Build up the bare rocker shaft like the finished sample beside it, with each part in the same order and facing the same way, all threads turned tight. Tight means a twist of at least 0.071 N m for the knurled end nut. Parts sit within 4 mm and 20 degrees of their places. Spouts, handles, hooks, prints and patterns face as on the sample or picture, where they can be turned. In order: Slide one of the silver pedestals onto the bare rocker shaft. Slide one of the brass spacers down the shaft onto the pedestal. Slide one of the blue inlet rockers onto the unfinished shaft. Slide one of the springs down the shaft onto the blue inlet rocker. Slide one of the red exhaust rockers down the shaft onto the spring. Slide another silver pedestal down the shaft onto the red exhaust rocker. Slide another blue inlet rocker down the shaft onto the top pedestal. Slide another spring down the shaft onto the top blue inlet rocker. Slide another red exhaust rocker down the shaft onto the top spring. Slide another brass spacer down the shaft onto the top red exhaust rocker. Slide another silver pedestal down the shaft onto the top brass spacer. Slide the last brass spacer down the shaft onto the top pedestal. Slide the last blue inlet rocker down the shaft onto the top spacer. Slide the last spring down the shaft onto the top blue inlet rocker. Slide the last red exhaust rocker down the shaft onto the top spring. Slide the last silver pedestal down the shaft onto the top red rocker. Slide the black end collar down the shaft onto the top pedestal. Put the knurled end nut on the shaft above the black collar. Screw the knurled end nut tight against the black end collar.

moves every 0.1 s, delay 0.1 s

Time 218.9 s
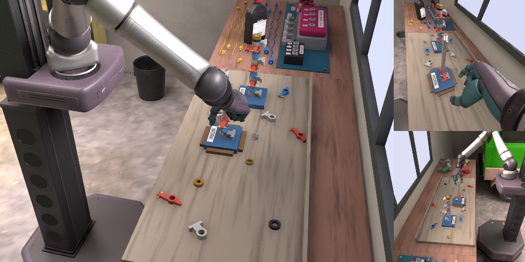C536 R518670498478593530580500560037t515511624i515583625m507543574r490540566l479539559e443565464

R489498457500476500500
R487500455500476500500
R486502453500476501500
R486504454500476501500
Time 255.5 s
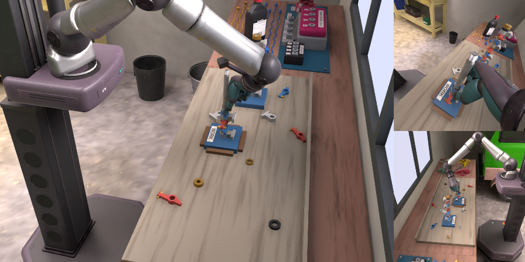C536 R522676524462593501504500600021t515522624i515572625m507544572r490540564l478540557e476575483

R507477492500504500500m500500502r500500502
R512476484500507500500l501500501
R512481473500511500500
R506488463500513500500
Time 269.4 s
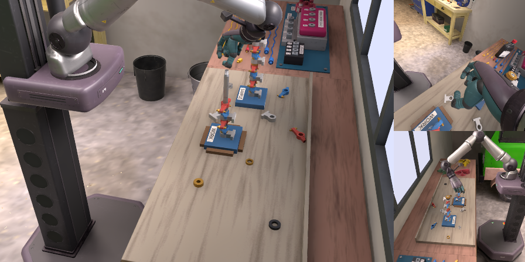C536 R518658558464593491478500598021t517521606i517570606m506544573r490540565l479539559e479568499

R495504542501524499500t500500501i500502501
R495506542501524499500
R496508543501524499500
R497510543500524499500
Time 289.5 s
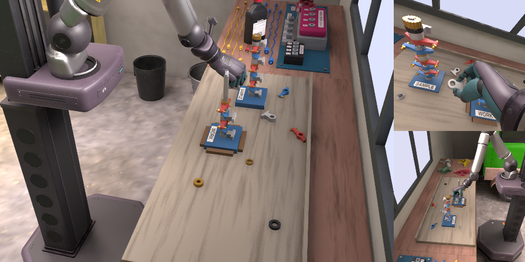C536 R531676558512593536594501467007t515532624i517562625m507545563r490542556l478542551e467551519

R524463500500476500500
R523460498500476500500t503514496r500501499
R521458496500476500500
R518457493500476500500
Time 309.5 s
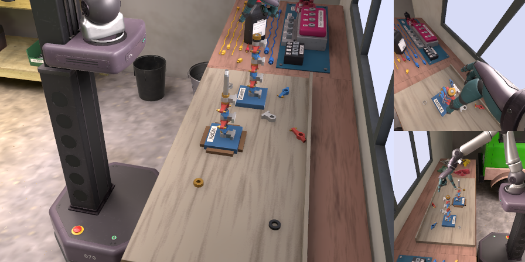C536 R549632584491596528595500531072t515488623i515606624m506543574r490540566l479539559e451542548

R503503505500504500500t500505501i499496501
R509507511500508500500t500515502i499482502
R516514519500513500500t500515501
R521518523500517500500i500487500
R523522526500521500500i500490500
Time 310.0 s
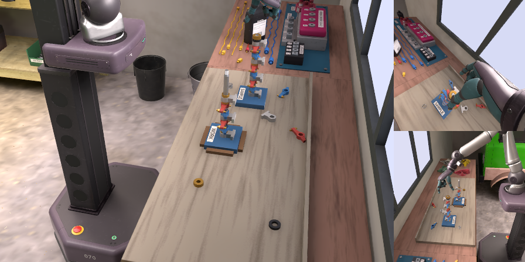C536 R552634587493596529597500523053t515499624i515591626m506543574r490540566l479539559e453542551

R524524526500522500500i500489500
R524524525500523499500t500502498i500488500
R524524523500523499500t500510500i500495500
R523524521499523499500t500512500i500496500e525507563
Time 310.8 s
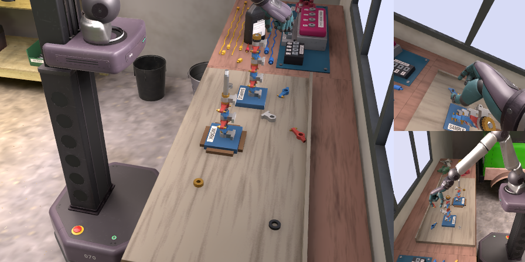C536 R570652603508596528595501470027t515516624i515573626m506543574r490540566l479539559e471546587

R518526505499522499500t500505500i500502500m500500501l500500501
R517528501499522499500t500502500i500501500r500500501l500500501
R516530499499523500500t500502500i500501500
R513532496500523500500
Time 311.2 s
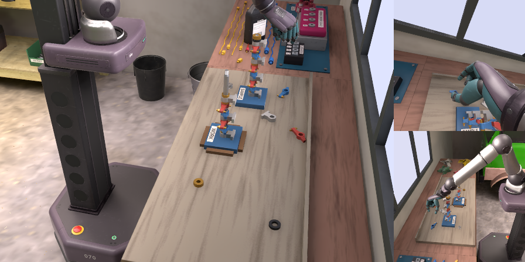C536 R577661605516596525584501445024t515519625i515572625m506543574r490541566l479539560e476556611

R511534494500523499500
R507536491500522499500
R504537490499522500500
R500538489500522500500
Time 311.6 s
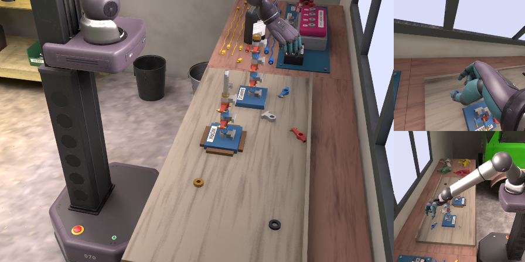C536 R582674603522595520565500424023t515520625i515573625m506543574r490541566l479539560e480573629

R496539488500523500500
R492539488500522500500
R490538489500520500500
R491533492500515500500
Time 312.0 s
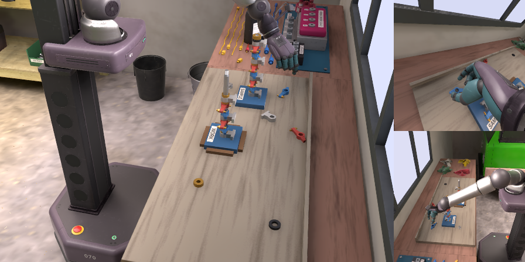C536 R582688599527596513542501409023t515521625i515573625m506543574r490541566l479539560e483590639

R493526494500510500500
R496515496
R498506498500502500500
hold
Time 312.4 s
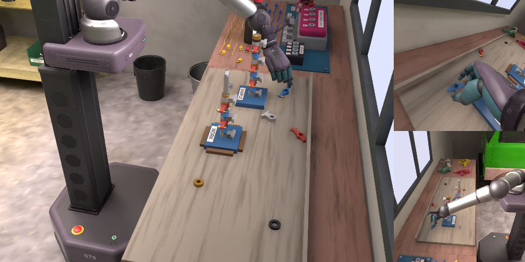C536 R580698597528596509528500404023t515521625i515573625m506543574r490541566l479539560e484601642

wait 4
R499499499
hold
hold
R499504495500499500500
R500509491500498500500
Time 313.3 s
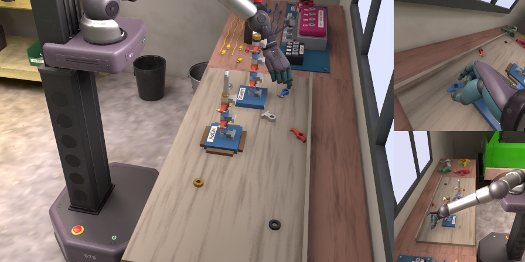C536 R580698597528596508528500404023t515521625i515573625m506543574r490541566l479539560e484601642

R500515491
R500516494t500505500i500495500
R499513498500499499500
R499508500t500505500i500495500
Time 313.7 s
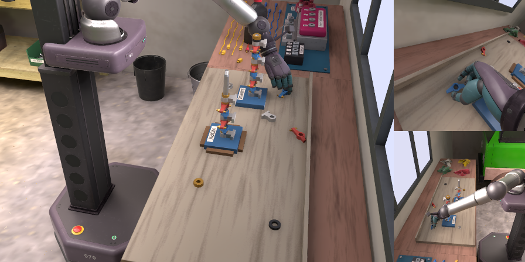C536 R580703594528596509529500404019t515523625i515570625m506543574r490541566l479539560e486604641

hold
Rt500507498i500492498m500500499r500500498l500500499
Rt500503499i500497499m499500500r500500499l501500500
Rt500507498i501493498m500500498r500500498l500500499
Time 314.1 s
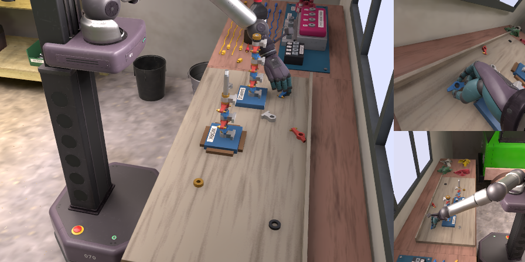C536 R580705594528596509530500405011t515528624i515565625m506543574r490541565l478539559e486606641

Rt501512497i502488497m500500497r500500497l501500497
R499499499t501516496i502485496
Rm500500497r500500497
Ri502485496m500500497r500500497l501500498
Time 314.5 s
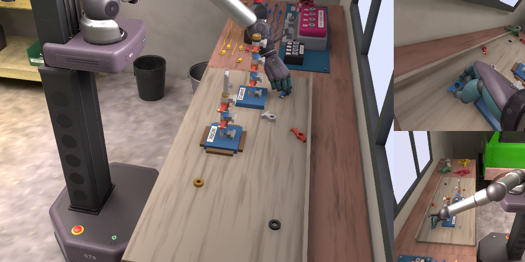C536 R580705594528595509530500405009t515529624i515564625m506543571r490540563l479539556e486606641

Rt502515496m500500497l500500498
Ri502485495m500500497r500500497l500500498
Rm500500497l500500498
Rm500500497r500501497l500501498
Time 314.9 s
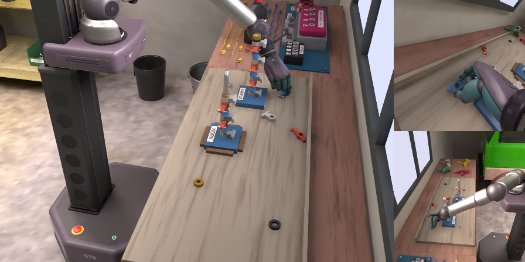C536 R580705594528595509530500405009t515529624i515563625m506544567r490540559l479539554e486605641

hold
R499495500m500501498l500501499
R500488500500499500500
R503477500500497500500m500501498r499501499l500501499
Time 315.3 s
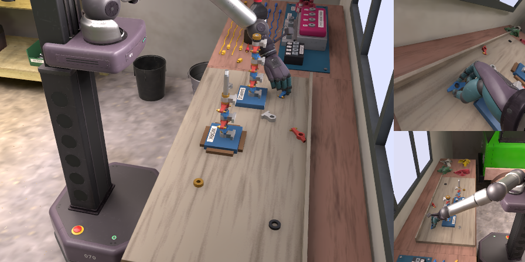C536 R580704594528596509530500405010t515529624i515563625m507544564r490541557l478541552e486605641

R507466500500494500500
R512455501500491500500
R517447502500487500500r500501499l500501499
R517452501500487500500
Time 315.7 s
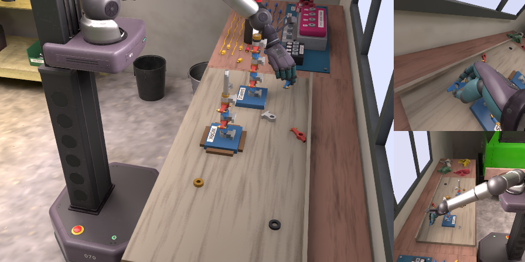C536 R583692595527596511537500407010t515529624i515563625m507545562r490542556l478541551e486597639

R510469500
hold
hold
hold
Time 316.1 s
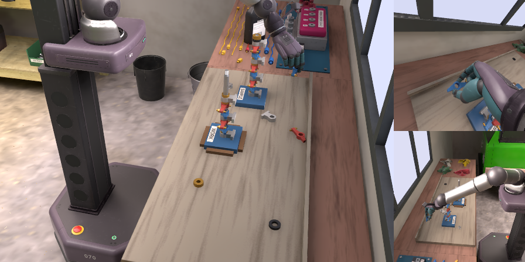C536 R587682595526596514546500411010t515529624i515563625m507545562r490543556l478542551e486587634

hold
R508479500500492500500
R517458501500485500500
R524441500500479499500
R523439499500477499500
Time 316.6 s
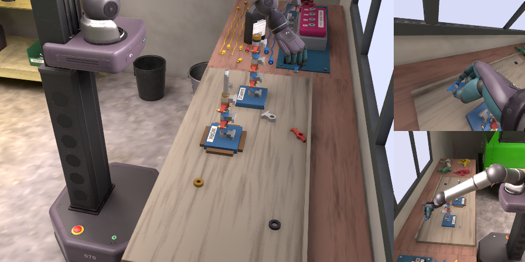C536 R589677596524596515553500415010t515529624i515563625m507545562r490543556l478542551e486582630

R520441499500476499500
R518443498500477500500
R515445496500477500500
R513447495500477500500
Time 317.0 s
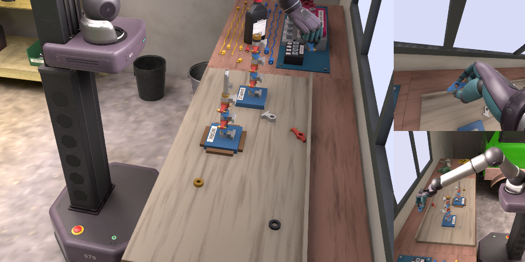C536 R597657596519596522575500433010t515529624i515563625m507545562r490543556l478542551e486566613

R509450493500476499500
R505453492500476500500
R501455489500476500500
R497457488501477500500
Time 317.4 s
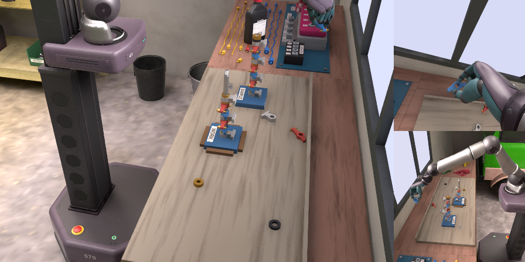C536 R601639595512596526590500457010t515529624i515563625m507545562r490543556l478542551e485558594

R493461486501477499500
R489464485501476499500
R485467484500476499500
R481470483500476500500
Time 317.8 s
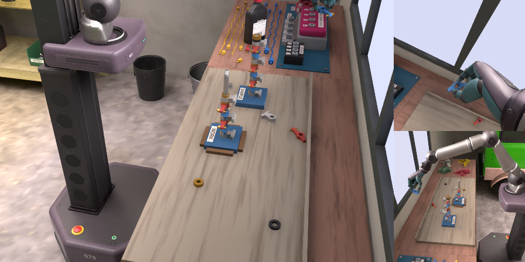C536 R599625590505596529599500484010t515529624i515563625m507545562r490543556l478542551e483554578

R478474482500477500500
R475477481500477500500
R473480480500477500500
R470483480500476500500
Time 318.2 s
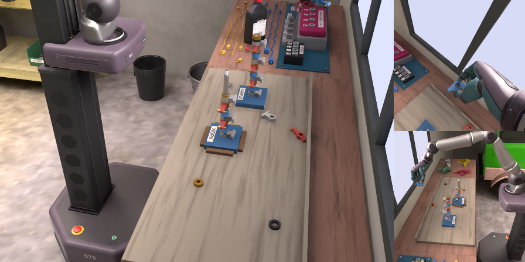C536 R592616584497596528599500513010t515529624i515563625m507545562r490543556l478542551e479552567

R468487481500476500500
R467490481501476500500
R465494482501477500500
R464497482500477501500
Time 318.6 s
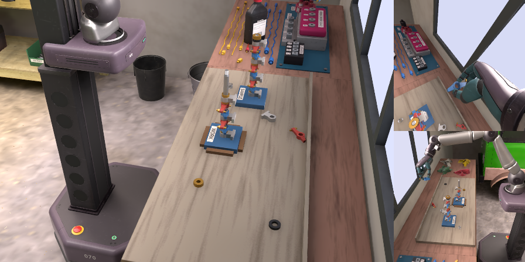C536 R581611577489596526591500541010t515529624i515563625m507545562r490543556l478542551e476551558

R463500483500477501500
R463502484500476501500
R463504484500476500500
R463506484500477500500
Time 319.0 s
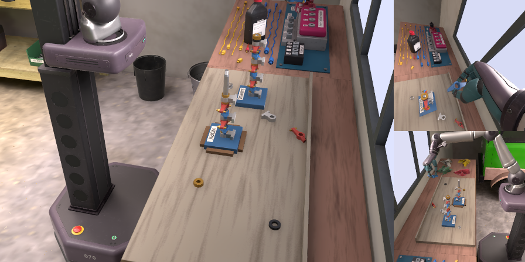C536 R568611571481596522576500565010t515529624i515563625m507545562r490543556l478542551e472551552

R464508484500477500500
R464510484500477501500
R465512483500477501500
R466513483500477501500
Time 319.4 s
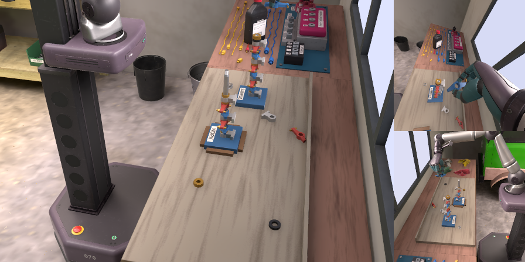C536 R556614565476596516555500584010t515529624i515563625m507545562r490543556l478542551e470551548

R466513482500477500500
R467514482500476500500
R469515481500476500500
R472516480500476501500
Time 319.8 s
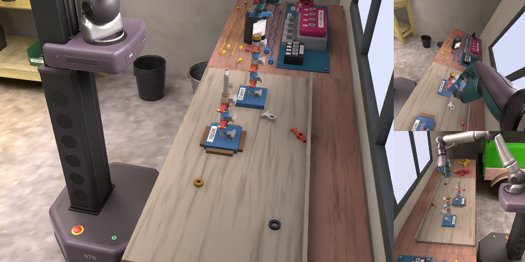C536 R544618558473596508529500596010t515529624i515563625m507545562r490543556l478542551e469552544

R474516478500477501500
R475516477500477500500
R476516476500477500500
R478516475500477500500
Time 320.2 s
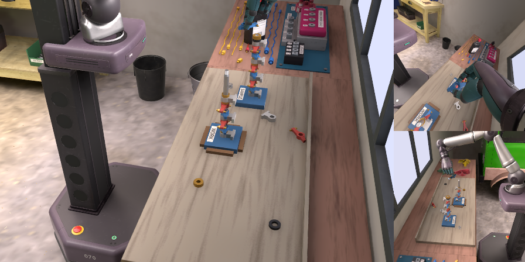C536 R535624551471596500500500600010t515529624i515563625m507545562r490543556l478542551e470555541

R480517474500477500500
R482517474499477500500
R483517473499477500500
R484517472499477500500
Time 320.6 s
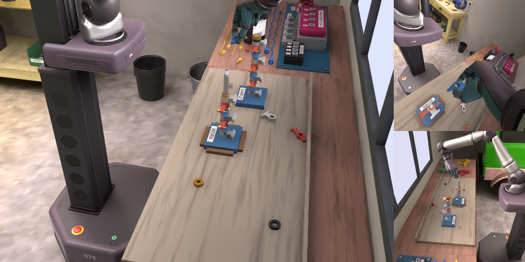C536 R528631541473596492472500596010t515529624i515563625m507545562r490543556l478542551e471557537

R486517470500477501500
R487517470500477501500
R489517474500480500500
R492514479499484500500
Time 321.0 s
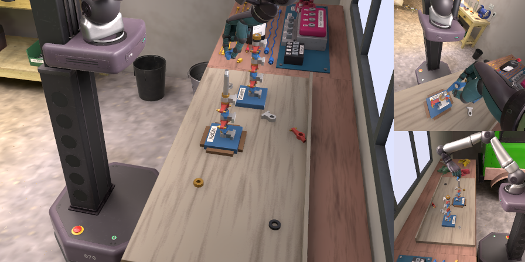C536 R523637530475596485446500584010t515529624i515563625m507545562r490543556l478542551e472561535

R495509487499490500500
hold
hold
hold
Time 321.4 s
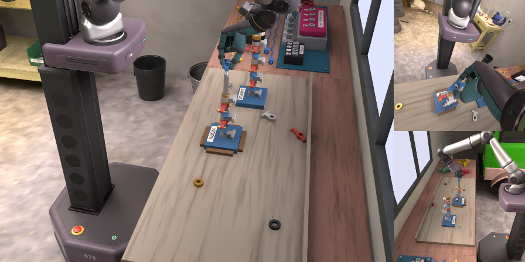C536 R521641524478596481434500575010t515529624i515563625m507545562r490543556l478542551e473562533

hold
hold
R499499501
R499499502
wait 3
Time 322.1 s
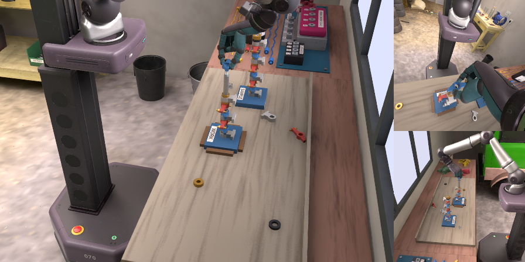C536 R521641525478596480434500575010t515529624i515563625m507545562r490543556l478542551e473562534

R499504501
R499508501
R499512501
R499514500
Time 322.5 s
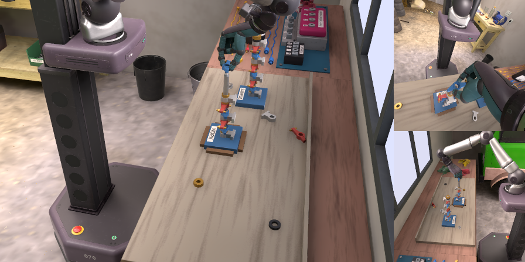C536 R521643525478596480434500575010t515529624i515563625m507545562r490543556l478542551e474563533

R499516500
R499518500
R499519500
R499521500
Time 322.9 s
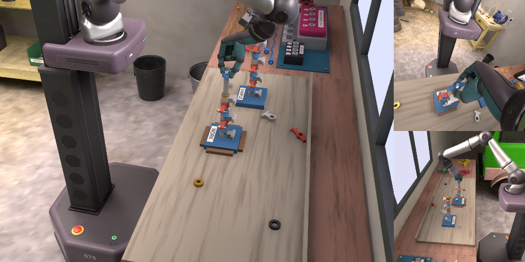C536 R521649525478596480434500575010t515529624i515563625m507545562r490543556l478542551e475565532

R499525500
R499527500
R498524500
R498518500
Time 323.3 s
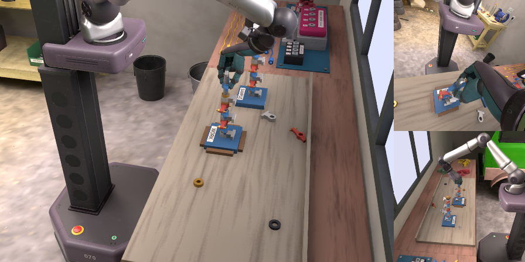C536 R521658525478596481434500575010t515529624i515563625m507545562r490543556l478542551e477568531

R499511500
R499507500
hold
R499501500
